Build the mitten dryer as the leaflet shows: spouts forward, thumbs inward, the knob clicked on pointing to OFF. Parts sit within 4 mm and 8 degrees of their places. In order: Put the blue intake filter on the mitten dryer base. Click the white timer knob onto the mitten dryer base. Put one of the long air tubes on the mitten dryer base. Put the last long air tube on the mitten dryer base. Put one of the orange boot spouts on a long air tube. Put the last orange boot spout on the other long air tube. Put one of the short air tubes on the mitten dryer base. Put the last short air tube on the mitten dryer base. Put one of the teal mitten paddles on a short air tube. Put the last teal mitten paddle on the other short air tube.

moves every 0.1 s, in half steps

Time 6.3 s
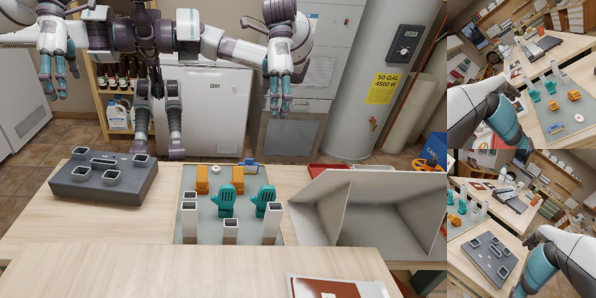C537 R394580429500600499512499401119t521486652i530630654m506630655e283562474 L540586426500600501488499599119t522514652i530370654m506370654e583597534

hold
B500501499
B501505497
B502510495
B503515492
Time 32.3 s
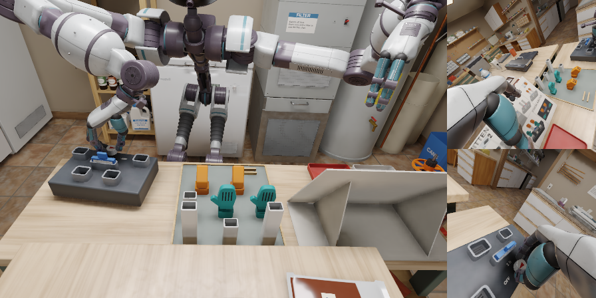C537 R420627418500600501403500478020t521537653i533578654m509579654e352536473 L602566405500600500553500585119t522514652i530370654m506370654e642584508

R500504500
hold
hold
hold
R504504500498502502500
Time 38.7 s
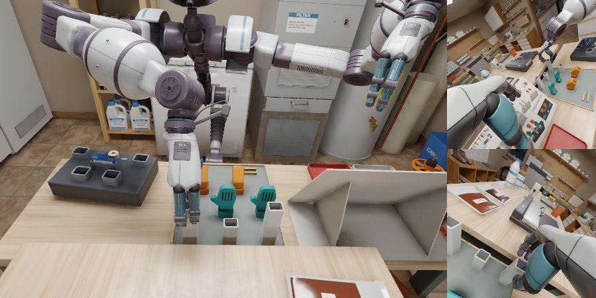C537 R488617351501600500502500400041t521527653i534589655m509589654e394548447 L602566405500600500553500585119t522514652i530370654m506370654e642584508

R500516502t500510500i500489500m500489500
Rt500509500m500489500
R500500500t500508500i500494500m500495500
Rt500498500i500498500m501500500
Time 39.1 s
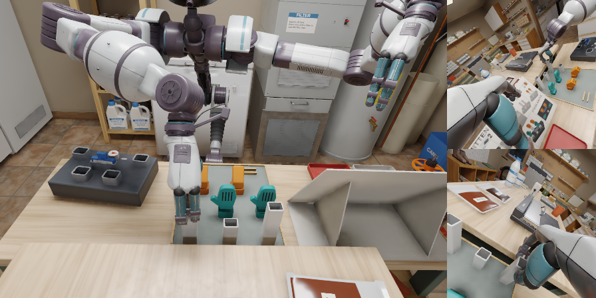C537 R488618352501600500502500400025t521535654i534580655m509580655e394549447 L602566405500600500553500585119t522514652i530370654m506370654e642584508

Rt501510497i499493498m500495498
Rt503522492i498487495m499489495
Rt504530490i497485495m499486494
R500492500t504530489i498485495m499486494
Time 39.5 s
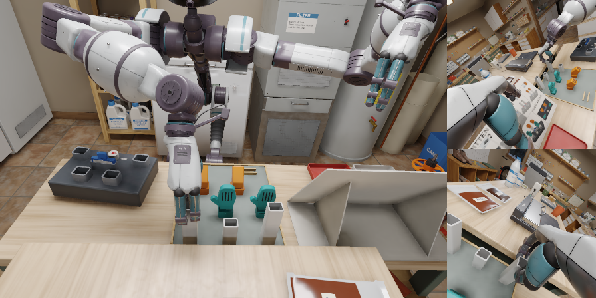C537 R488618352501600500502500400022t521536653i533578654m509579654e394549447 L602566405500600500553500585119t522514652i530370654m506370654e642584507

R500482500t504531489i498483495m499485494
R490464506
R474446514
R448438526500502500500t503530489e452458528
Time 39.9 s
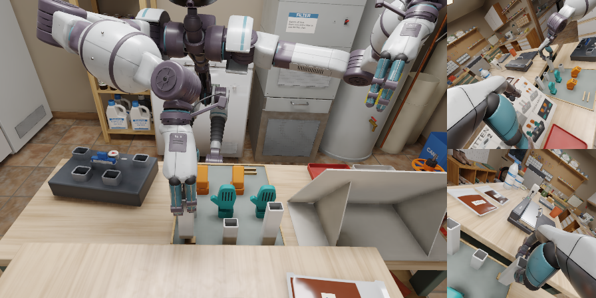C537 R484610353501600500502500400021t521536653i534578655m509579654e392546448 L602566405500600500553500585119t522514652i530370654m506370654e642584508

R424444538500504500500t503528491i497485495m499487495
R406456548502506500500
R398464550502506500500t503526491i498486495
R398470552502506500500t503525492m500488495
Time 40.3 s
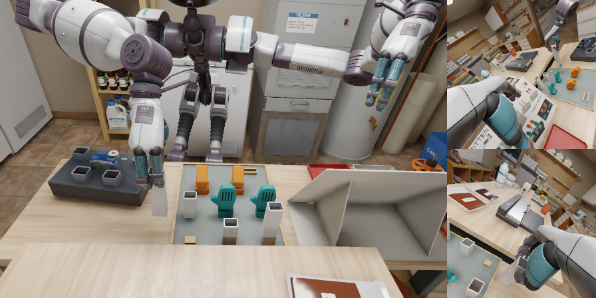C537 R466601363501600499499499400022t521536653i534578655m508579654e375539457 L602566405500600500553500585119t522514652i530370654m506370654e642584507

R398474552502506500500t503524492e412482556
R398476552502506502500i498487496e414484560
R398476552502506502500e416488564
R398476554502506500500e418494566
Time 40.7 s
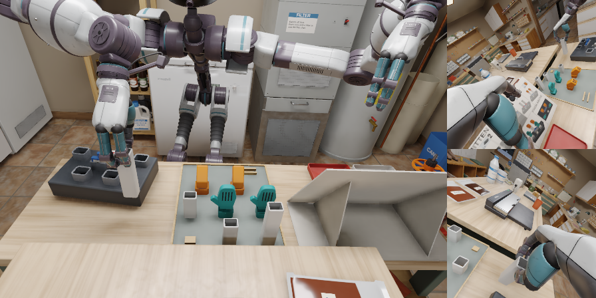C537 R445596373501600499494499400022t521536653i534578655m509579654e357536469 L602566405500600500553500585119t522514652i530370654m506370654e642584508

R396476552504506500500e418500570
R396476552504506500500e416520568
R398480552502506500500e418536566
R398484552502506500500
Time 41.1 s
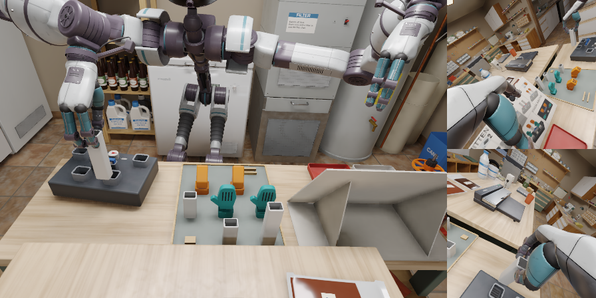C537 R425592384502600499490499400022t521536653i534578655m509579654e340540483 L602566405500600500553500585119t522514652i530370654m506370654e642584508

R398488550502506502500
R408498546
R426510538502504500500e450540552
R450520526e464546532
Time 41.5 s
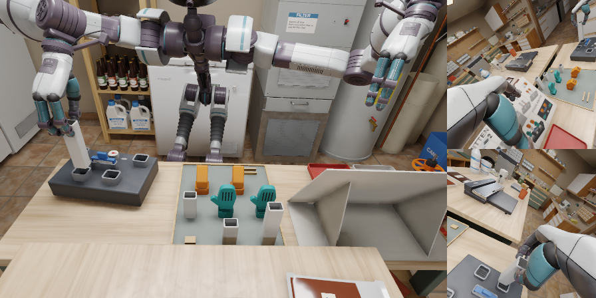C537 R407592393501600499487500401022t521536653i534578655m509579654e327546496 L602566405500600500553500585119t522514652i530370654m506370654e642584508

R474524512
R492520504
R500512500
R502506500
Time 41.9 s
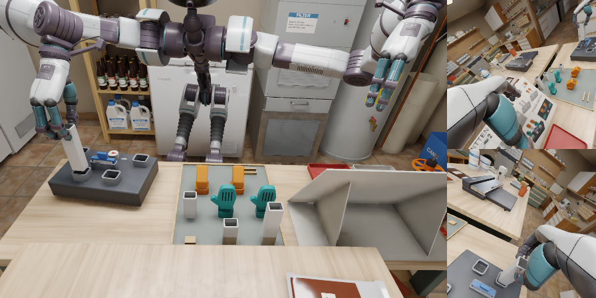C537 R405595393501600500487500401022t521536653i534578655m509579654e324551498 L602566405500600500553500585119t522514652i530370654m506370654e642584507

R500504500
hold
hold
hold
hold
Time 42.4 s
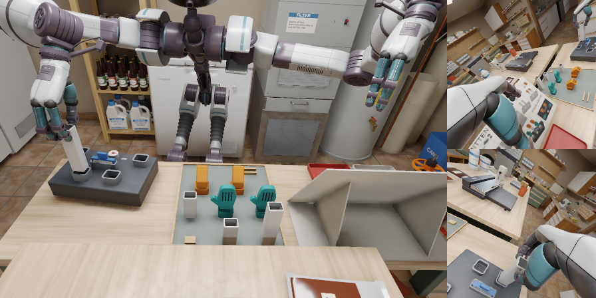C537 R405596393501600500487500401022t521536653i534578655m509579654e324551498 L602566405500600500553500585119t522514652i530370654m506370654e642584507

R500502502498504500500
R500506502496506502500
R500508502
R502508500
